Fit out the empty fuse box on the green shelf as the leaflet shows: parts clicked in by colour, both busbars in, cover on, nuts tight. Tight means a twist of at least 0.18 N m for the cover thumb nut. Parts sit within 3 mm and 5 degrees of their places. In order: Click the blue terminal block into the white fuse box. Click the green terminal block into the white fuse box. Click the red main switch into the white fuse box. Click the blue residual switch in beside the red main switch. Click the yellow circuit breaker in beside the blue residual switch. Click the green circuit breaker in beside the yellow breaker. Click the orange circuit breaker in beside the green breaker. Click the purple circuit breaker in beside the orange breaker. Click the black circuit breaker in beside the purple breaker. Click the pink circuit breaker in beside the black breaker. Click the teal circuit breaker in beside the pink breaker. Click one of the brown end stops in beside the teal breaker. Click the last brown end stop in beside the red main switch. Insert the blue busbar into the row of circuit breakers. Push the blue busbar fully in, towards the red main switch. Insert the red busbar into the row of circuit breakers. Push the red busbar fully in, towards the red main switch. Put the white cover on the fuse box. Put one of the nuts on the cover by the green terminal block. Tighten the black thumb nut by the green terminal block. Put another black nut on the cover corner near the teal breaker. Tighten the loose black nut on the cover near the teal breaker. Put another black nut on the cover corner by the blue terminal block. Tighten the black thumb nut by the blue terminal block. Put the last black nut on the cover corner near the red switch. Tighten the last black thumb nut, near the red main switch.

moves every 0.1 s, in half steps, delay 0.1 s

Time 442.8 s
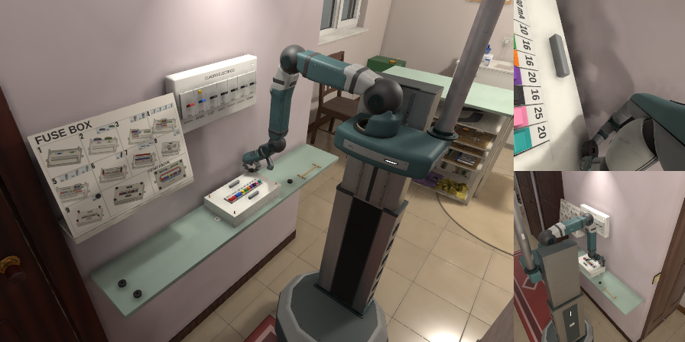C534 R498717573504593538403494524009t516529624i515562625m506544571e530582540

Ri503477491m500500497
Rm500500497
R482502476500504500500
R483500480493512503500t505523492m500500497
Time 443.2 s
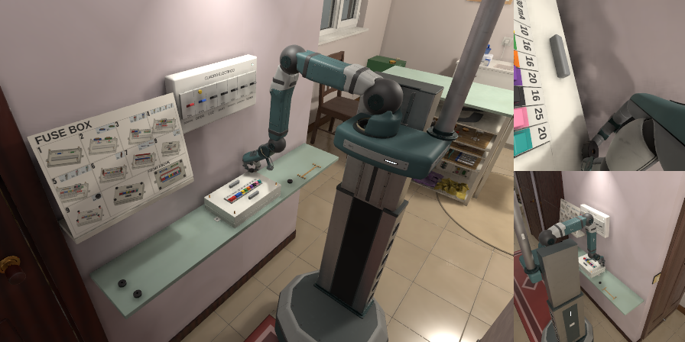C534 R498717573504593537403494524009t514529624i515562625m506544567e530582540

R483500482485520505500
R483500482480526506500m500500497
R483500482478530510500
R483500482477534512500
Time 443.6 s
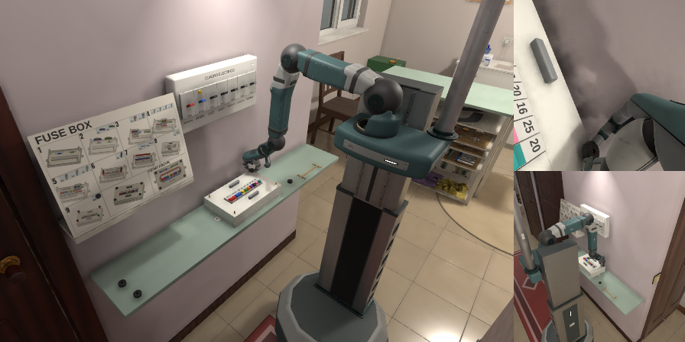C534 R498717573503597525408493538009t514529624i515562625m506544564e531581541

R485500485479534512500
R485500485482532511500
R485500483484528511500
R483502480491518506500
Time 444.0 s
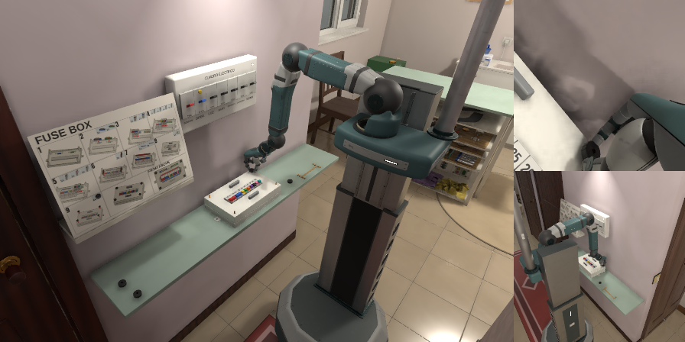C534 R498717573498600509420493559009t513529624i515562625m506544563e532580542

R483502480
hold
hold
R483502480495514505500t508523492m500501499
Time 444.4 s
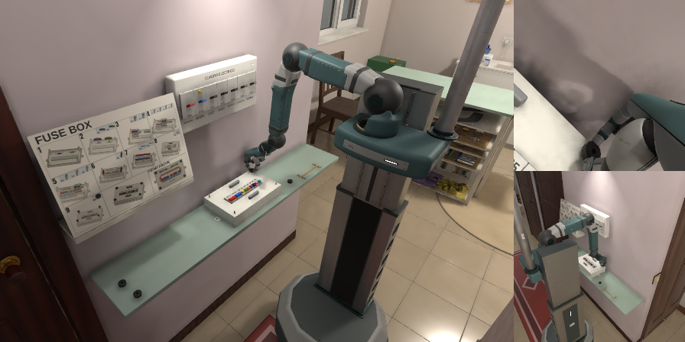C534 R498717573496600506423493563009t513529624i515562625m506544563e532580543

R485502481488524512500
R487502483487528514500
R487502483487530514500
R487502481487530516500
